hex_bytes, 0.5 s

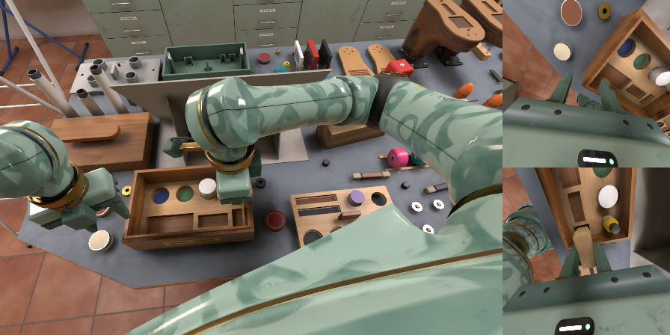R -30 424 197, 0 100 0, -11 0 99, 27. L -274 448 149, 0 100 -2, 90 1 43, 51. Base. Head -25 60. Camera 570, 0 86 51, 100 0 0

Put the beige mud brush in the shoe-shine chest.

AAD7A4B5B7FA80F838CED8008008008008008008A0800800800800800
